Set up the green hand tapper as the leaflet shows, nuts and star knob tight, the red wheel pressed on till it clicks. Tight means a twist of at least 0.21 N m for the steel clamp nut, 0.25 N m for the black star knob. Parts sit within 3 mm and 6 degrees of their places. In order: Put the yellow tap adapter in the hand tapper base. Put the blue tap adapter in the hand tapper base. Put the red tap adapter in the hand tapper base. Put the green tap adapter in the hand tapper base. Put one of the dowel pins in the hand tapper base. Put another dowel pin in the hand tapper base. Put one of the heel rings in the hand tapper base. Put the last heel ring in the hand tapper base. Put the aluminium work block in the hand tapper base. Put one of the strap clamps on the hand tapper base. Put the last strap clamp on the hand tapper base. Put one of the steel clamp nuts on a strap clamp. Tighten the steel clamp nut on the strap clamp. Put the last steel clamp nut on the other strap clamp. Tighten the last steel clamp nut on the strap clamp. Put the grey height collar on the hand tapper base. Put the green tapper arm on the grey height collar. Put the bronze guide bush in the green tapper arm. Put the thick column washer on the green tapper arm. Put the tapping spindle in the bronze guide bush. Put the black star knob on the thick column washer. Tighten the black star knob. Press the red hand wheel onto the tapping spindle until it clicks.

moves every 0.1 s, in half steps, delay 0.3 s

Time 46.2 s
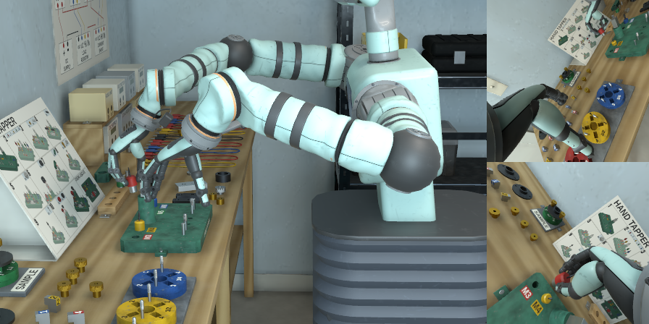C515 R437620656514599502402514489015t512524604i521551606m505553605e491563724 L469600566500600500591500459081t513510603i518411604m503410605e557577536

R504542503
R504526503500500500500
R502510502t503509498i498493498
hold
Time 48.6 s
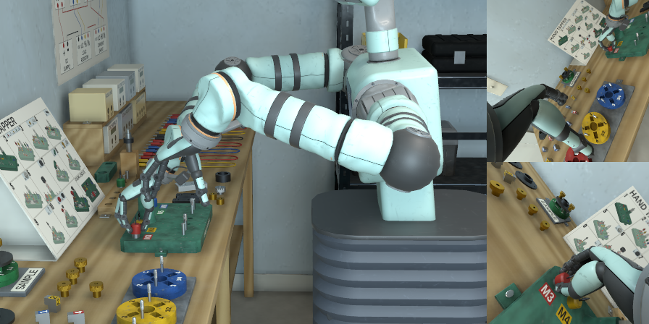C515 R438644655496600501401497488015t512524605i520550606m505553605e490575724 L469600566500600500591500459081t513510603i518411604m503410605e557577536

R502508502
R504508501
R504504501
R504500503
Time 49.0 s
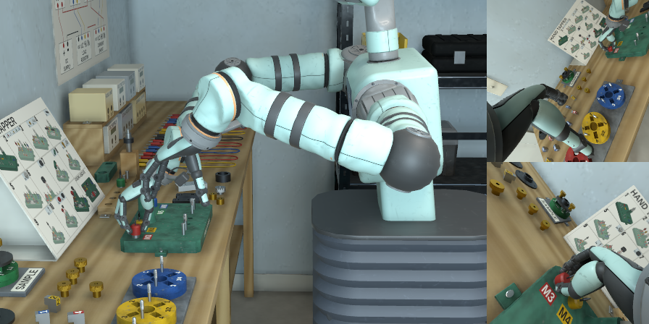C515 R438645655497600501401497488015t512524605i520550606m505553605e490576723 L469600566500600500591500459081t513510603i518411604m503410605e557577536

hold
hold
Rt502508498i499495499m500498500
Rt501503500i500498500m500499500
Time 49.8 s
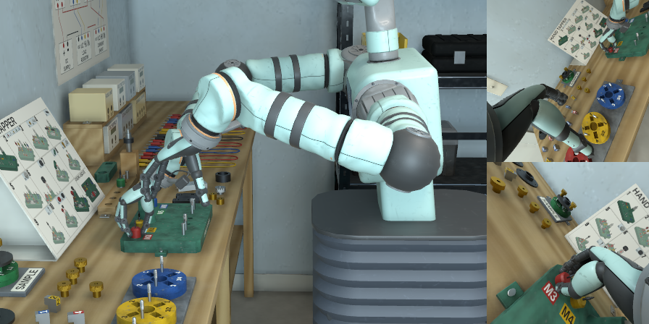C515 R438646655497600501401497488016t512524605i521552606m505554605e490577723 L469600566500600500591500459081t513510603i518411604m503410605e557577536

Rt500495500i500507500m500506500
Rt500495500i499509499m500506500
Ri500507499
Rt501499500m500502500
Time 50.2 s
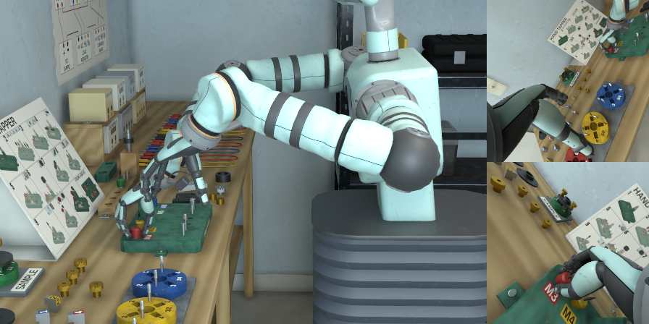C515 R438646655497600501401497488022t512521605i521554606m505557605e490577723 L469600566500600500591500459081t513510603i518411604m503410605e557577536

Ri500501500
hold
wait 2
R504482503t500498500i500501500m500502500
R504468503
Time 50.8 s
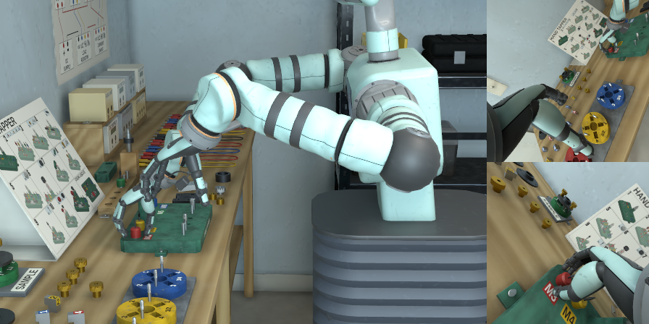C515 R438646655497600501401497488031t513518605i520561605m505561605e490577723 L469600566500600500591500459081t513510603i518411604m503410605e557577536

R502454502500502500500m500501500
R502438502e500460500
R504418503500504500500e502446502
R504402503e503446505
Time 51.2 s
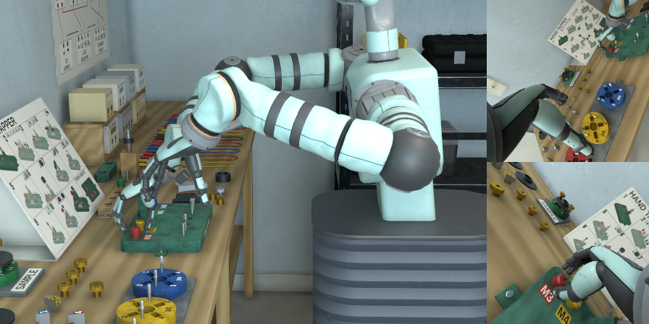C515 R438640655496600501401497489034t512516605i520562605m505563605e490573724 L469600566500600500591500459081t513510603i518411604m503410605e557577536

R501396508500504498500e507442505
R498400522500504498500
R492426553500504500500
R485456583500504500500
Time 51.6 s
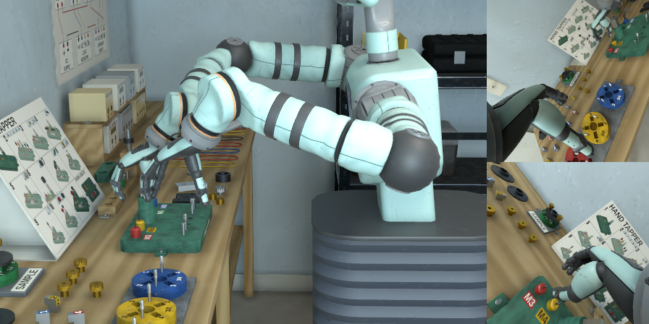C515 R438620656497600501400497492034t512516605i520562605m505563605e491560726 L469600566500600500591500459081t513510603i518411604m503410605e557577536

R480486598498504498500
R479510604498504498500
R479522602500504498500
R481524600500504498500
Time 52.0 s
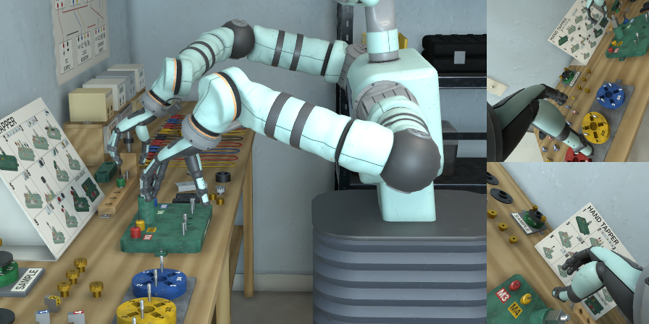C515 R434610671497600500400497495034t512516605i520562605m505563605e493555739 L469600566500600500591500459081t513510603i518411604m503410605e557577536

R481526600500506500500
R481526602
R481526602500504498500
R481526600500504498500e518518544
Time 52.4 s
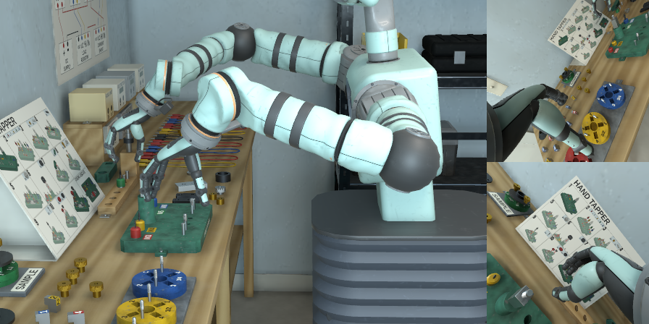C515 R428616694498600500400498498034t512516605i520562605m505563605e496559756 L469600566500600500591500459081t513510603i518411604m503410605e557577536

R481526600500504500500e519514540
R481524600500504500500
R479524600500506500500
R479526600
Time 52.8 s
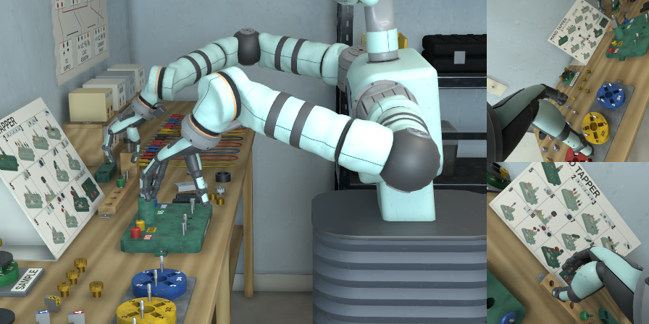C515 R423623716499600500400499501034t512516605i520562605m505563605e500563767 L469600566500600500591500459081t513510603i518411604m503410605e557577536

R482524596500504500500
R483522590500504500500
R486518577500504500500
R491512561
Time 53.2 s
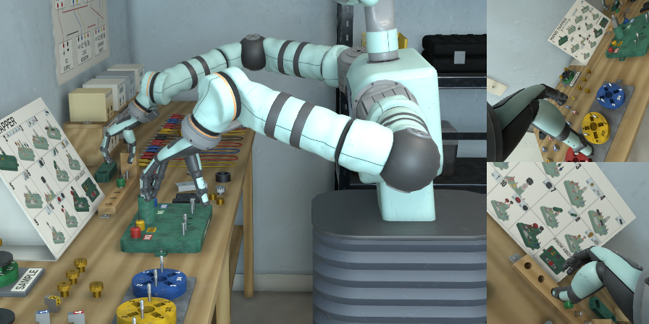C515 R418629738500600500400500504034t512516605i520562605m505563605e504569775 L469600566500600500591500459081t513510603i518411604m503410605e557577536

R494508542
R498504524
R500500510
hold
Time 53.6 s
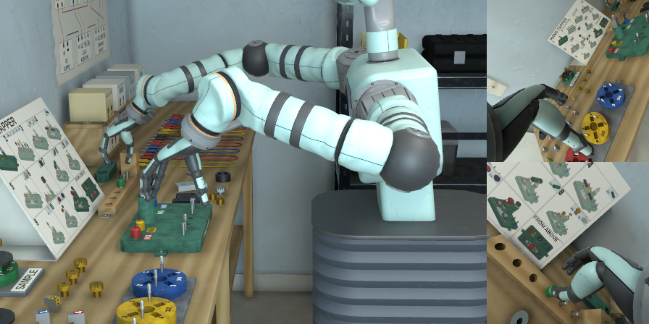C515 R415632752500600500400500506034t512516605i520562605m505563605e506572777 L469600566500600500591500459081t513510603i518411604m503410605e557577536

hold
hold
hold
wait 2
R503510505
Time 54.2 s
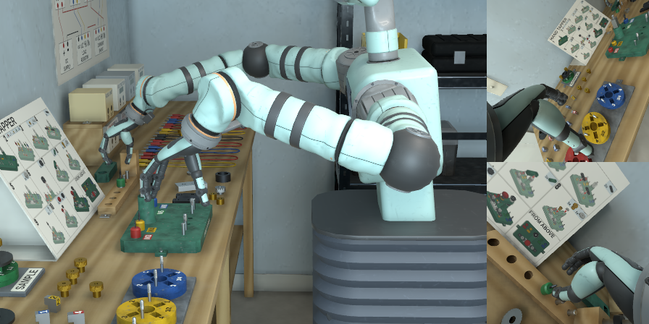C515 R414633753500600500400500506034t512516605i520562605m505563605e506573777 L469600566500600500591500459081t513510603i518411604m503410605e557577536

R505524507
R505536505
R505544505
R505538505e493516493
R504528503
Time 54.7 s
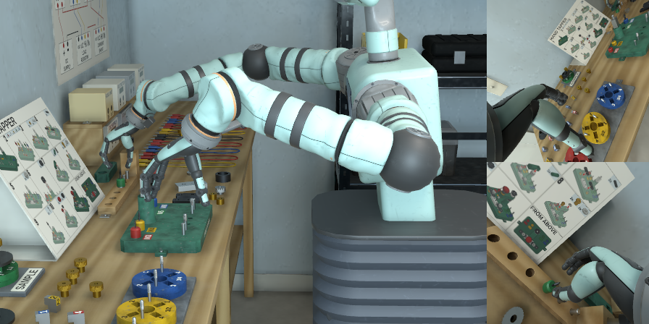C515 R414637754500600500400500506034t512516605i520562605m505563605e506574777 L469600566500600500591500459081t513510603i518411604m503410605e557577536

R502518500
R504514501
R504506501
hold
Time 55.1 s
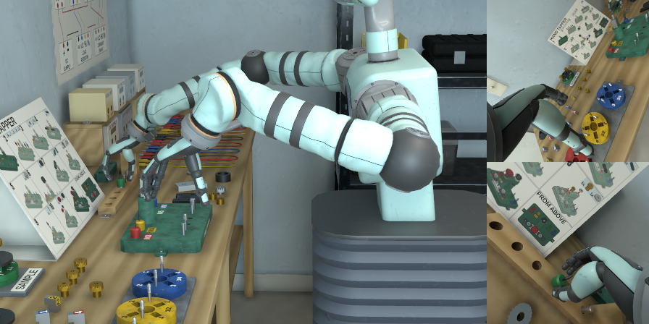C515 R415646754500600500400500506034t512516605i520562605m505563605e505579776 L469600566500600500591500459081t513510603i518411604m503410605e557577536

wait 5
Rt500507500i500495500m500495500
hold
Ri500495500m500495500
Rt500506500i500495500m500495500
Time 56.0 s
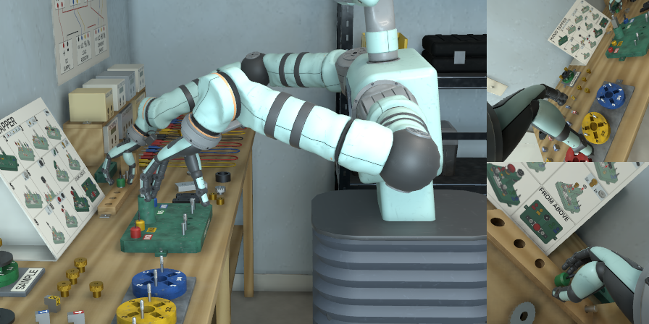C515 R415647754500600500400500506034t512516605i520562605m505562605e505579776 L469600566500600500591500459081t513510603i518411604m503410605e557577536

Rt500505500i500495500m500495500
Rt500505500i500495500m500495500
Rt500501500i500495500m500499500
Rt500503499i500499500m500499499
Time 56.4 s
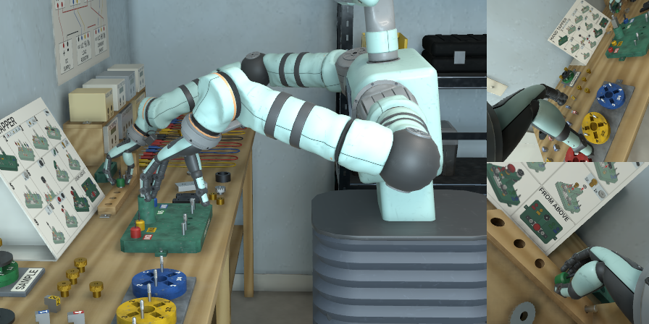C515 R415647754500600500400500506018t513524605i520555605m505555606e505579776 L469600566500600500591500459081t513510603i518411604m503410605e557577536

Rt501508498i499498499m500497499
Rt501511497i499498499m500496498
Rt501508498m500496499
hold
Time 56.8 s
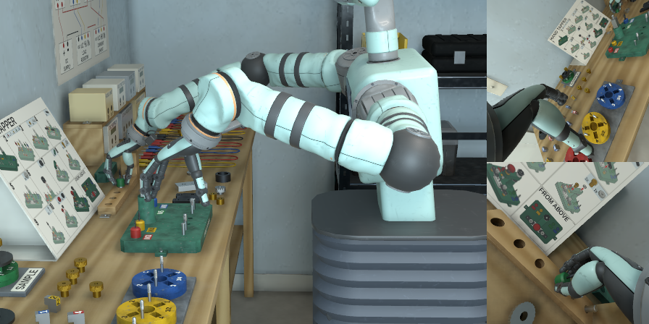C515 R415647754500600500400500506017t513524605i520553606m505555605e505579776 L469600566500600500591500459081t513510603i518411604m503410605e557577536

Rt500507498
hold
hold
R502486500
R502474500
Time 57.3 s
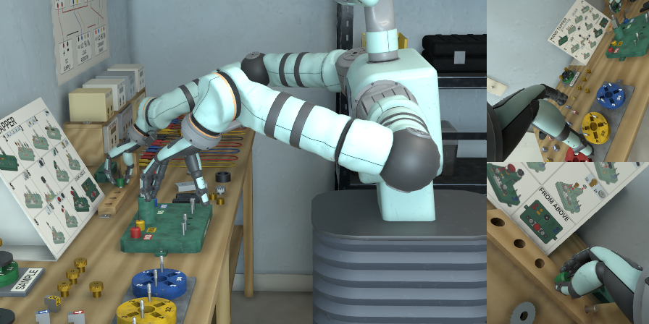C515 R415647754500600500400500506016t513525605i520553605m505554606e505579776 L469600566500600500591500459081t513510603i518411604m503410605e557577536

R505464495500498498500
R510458481500494498500
R520456457500490498500t500508498i500496499m500495498
R529456434503486496500
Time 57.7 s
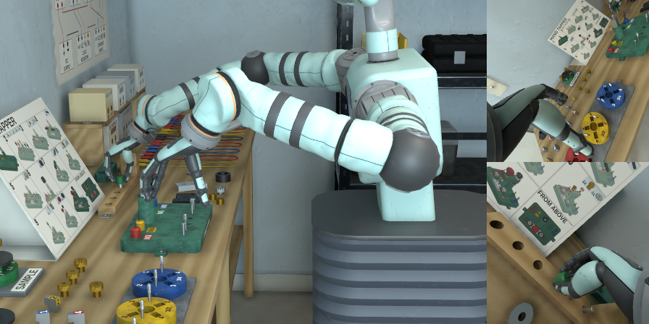C515 R415643754500600500400500506016t513525605i520553605m505555606e506577777 L469600566500600500591500459081t513510603i518411604m503410605e557578536

R533458419503482494500t500509498
R538460407501480492500i499496499
R540462404499478492500
R540464406499478494500e482472474
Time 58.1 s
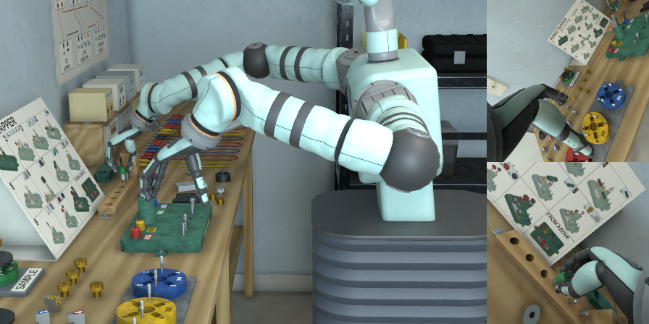C515 R420635743502600502400502497015t513526605i520553605m505554606e506571777 L469600566500600500591500459081t513510603i518411604m503410605e557577536

R540464406501480494500
R540466404501480492500
R540478404499480492500
R538494407499480494500
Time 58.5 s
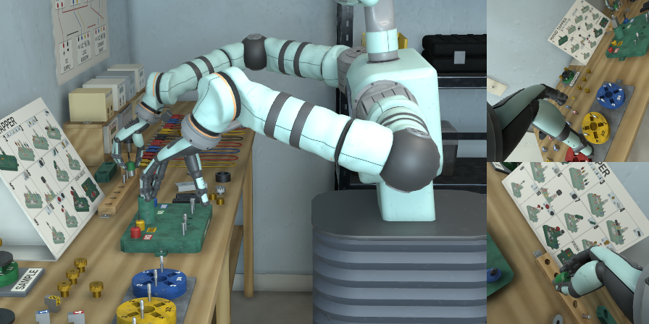C515 R428627722506600504402507481015t512526605i520553605m505554606e503564772 L469600566500600500591500459081t513510603i518411604m503410605e557577536

R530526424499480494500
R524554448499482494500
R513560474499486494500
R505552495499490496500
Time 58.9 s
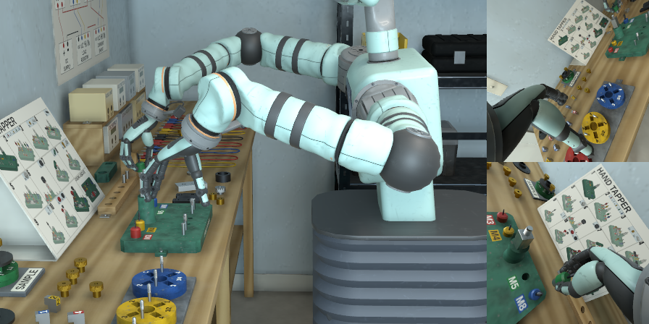C515 R437625701510599506407512466015t512526605i520553605m505554606e498564764 L469600566500600500591500459081t513510603i518411604m503410605e557577536

R504538503498492498500
R504522503
R504508501
R502500500
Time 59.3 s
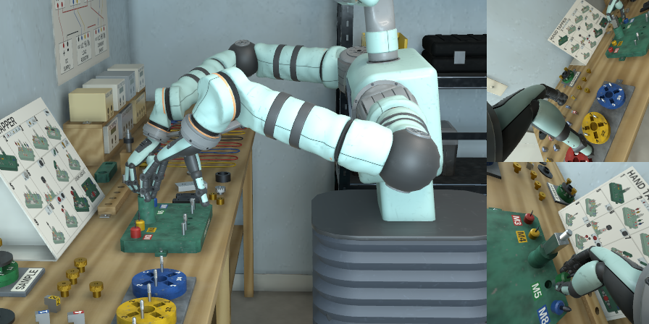C515 R439638696514599507411516457015t512526605i520553605m505554606e496572761 L469600566500600500591500459081t513510603i518411604m503410605e557577536

hold
hold
hold
hold
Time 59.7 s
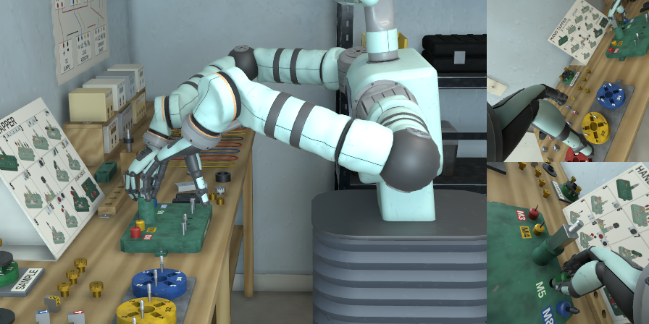C515 R439640696514599507412516456015t512526605i520553605m505554606e496573761 L469600566500600500591500459081t513510603i518411604m503410605e557577536

hold
R506502503502500502500
R508508501503500505500
R506510501
R504508503
R500504502
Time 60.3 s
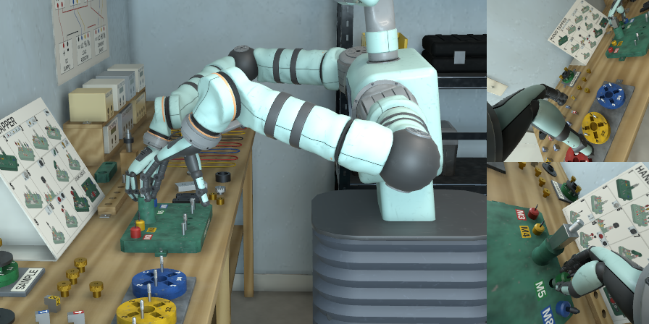C515 R440641696513599508411515456015t512526605i520553605m505554606e496574761 L469600566500600500591500459081t513510603i518411604m503410605e557577536

R498500500500500502500
R502500500496500509500
R507498503493500517500t502509498m500494498
R511498506490498519500
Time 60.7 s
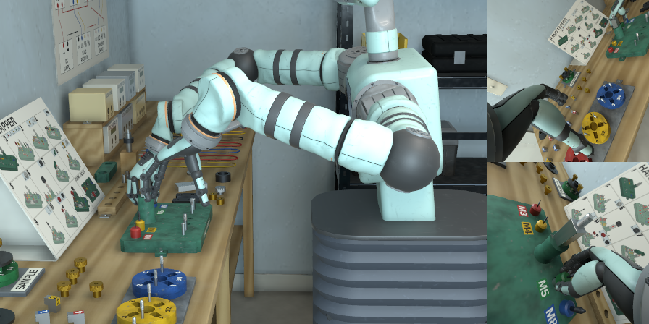C515 R440643696512599508411515456015t512526605i520553605m505554606e496575761 L469600566500600500591500459081t513510603i518411604m503410605e557577536

R511498506491498515500
R507498503496500509500
R504498501
hold
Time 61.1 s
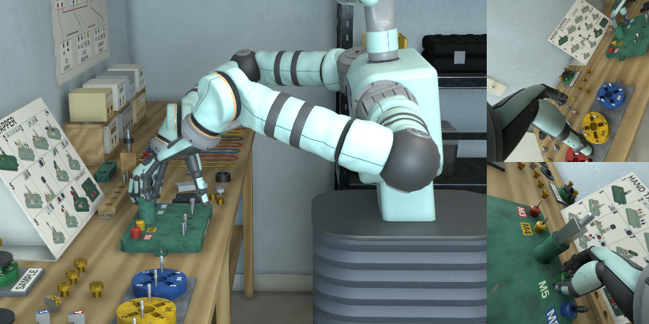C515 R440643696501600503411502455015t513525605i520553605m506554605e499577767 L469600566500600500591500459081t513510603i518411604m503410605e557577536

Rt500510497m499495498
hold
hold
hold
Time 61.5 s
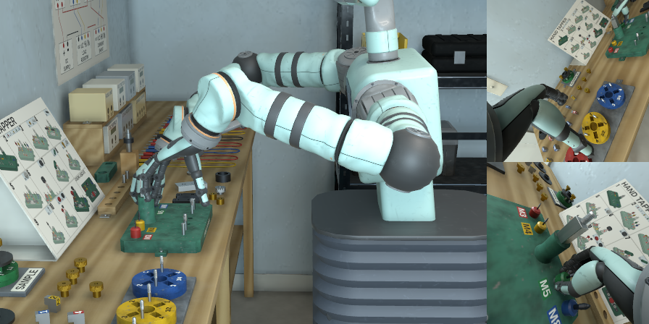C515 R441644696498600502410499455015t514525605i520553605m506554605e499578767 L469600566500600500591500459081t513510603i518411604m503410605e557577536

R502502502
R502508502
R502508500e497502495
R502506500
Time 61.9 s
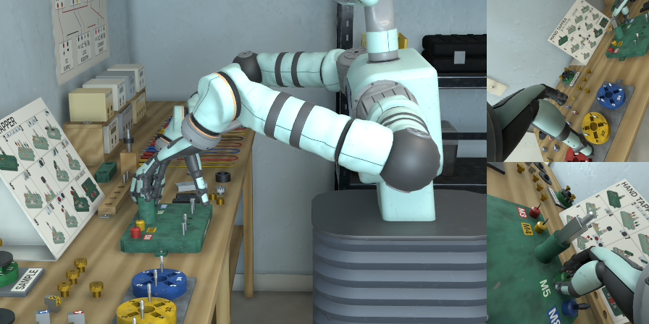C515 R441644696498600502410499455015t513526605i520553605m505554605e499578767 L469600566500600500591500459081t513510603i518411604m503410605e557577536

Rt499509497
R504498503
hold
hold
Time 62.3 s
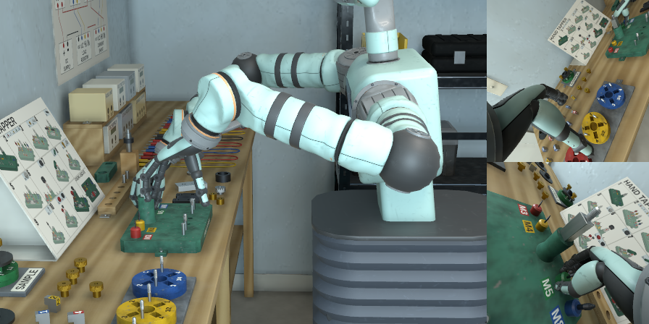C515 R440646696498600502410499456015t513526605i520553605m505554605e499578767 L469600566500600500591500459081t513510603i518411604m503410605e557578536

Rt500507498i500497499m500496499
Rt500502500i500499500m500499500
Rt500499500i500501500m500501500
Rt500499500i500502500m500501500
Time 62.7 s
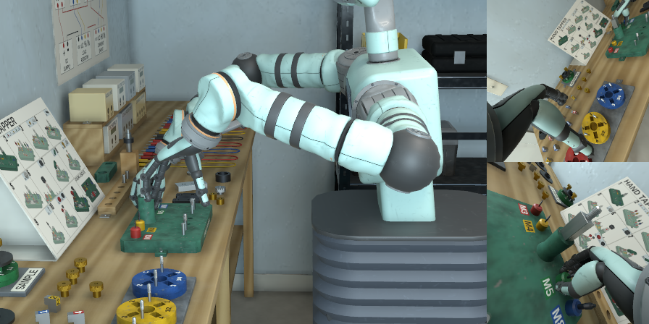C515 R441646696498600502410499455015t513526605i520552605m505554605e499578767 L469600566500600500591500459081t513510603i518411604m503410605e557578536

Rt500498500i500503500m500502500
Rt500498500i500503500m500503500
Rt500494500i500506500m500506500
Ri500506500
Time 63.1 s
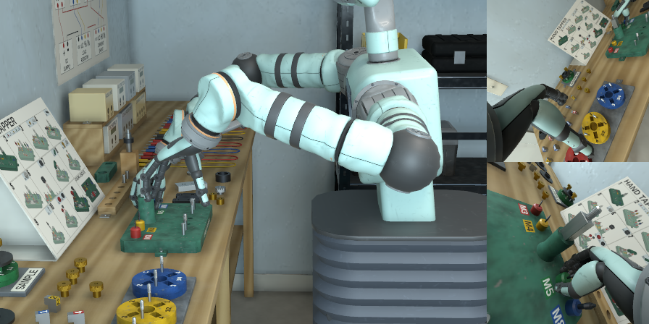C515 R441646696498600502410499455019t513523605i520554605m505556606e499578767 L469600566500600500591500459081t513510603i518411604m503410605e557578536

hold
hold
Rm501500500
hold
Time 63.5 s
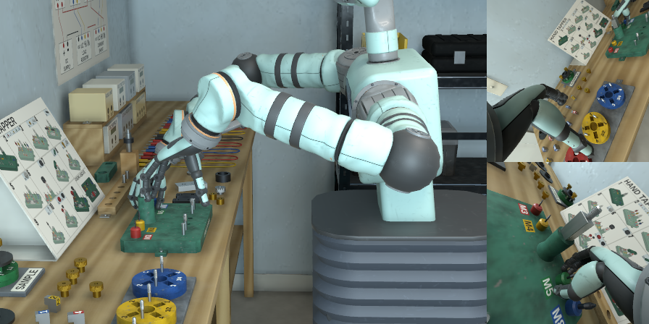C515 R441646696498600502410499455030t513518605i520561605m505561606e499578767 L469600566500600500591500459081t513510603i518411604m503410605e557578536

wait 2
R502486500
R502470502
R501454506500506500500
R499444514498510500500
R491438537498514500500
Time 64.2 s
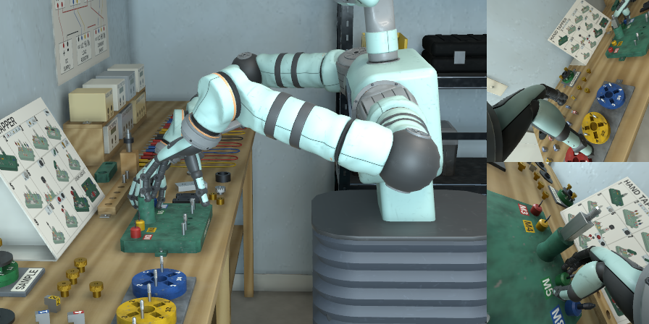C515 R441644696498600502410499455031t513518605i520561605m506561606e499577767 L469600566500600500591500459081t513510603i518411604m503410605e557578536

R482442564500518500500
R474460583500518500500
R471480592498518500500
R470494598500520500500
